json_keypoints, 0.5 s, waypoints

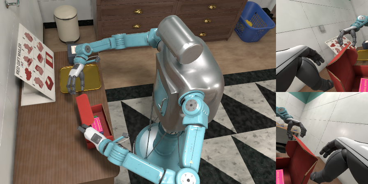R 575 -65 210, 2 62 -79, 59 63 51, 58, tips 15 10 124, 21 83 125, 4 83 125. L 542 189 210, 17 -59 -79, -73 46 -51, 58, tips 15 -11 124, 21 -83 125, 4 -84 125. Base. Camera 534 763 1234, -20 -59 -78, -97 22 8
{"right": {"points": [572.4, -138.7, 304.6, 552.2, -89.3, 190.2, 598.5, -40.2, 230.1], "thumb": [14.9, 9.8, 124.3], "index": [21.4, 83.0, 125.3], "middle": [3.8, 83.3, 125.2]}, "left": {"points": [520.9, 259.6, 304.0, 513.6, 206.4, 189.9, 570.1, 170.6, 229.4], "thumb": [14.7, -10.7, 124.1], "index": [21.1, -83.0, 125.4], "middle": [4.5, -83.7, 125.2]}, "base": [0.0, 0.0, 0.000]}

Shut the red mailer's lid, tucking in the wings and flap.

{"right": {"points": [566.9, -97.9, 293.3, 547.1, -48.2, 179.0, 593.2, 0.6, 219.0], "thumb": [14.9, 9.6, 124.3], "index": [21.4, 82.4, 125.3], "middle": [3.9, 83.5, 125.3]}, "left": {"points": [524.4, 217.3, 294.2, 518.4, 164.3, 179.8, 575.1, 128.8, 219.9], "thumb": [14.6, -10.5, 124.2], "index": [21.1, -83.6, 125.4], "middle": [4.5, -83.5, 125.2]}, "base": [-0.1, 0.2, 0.001]}
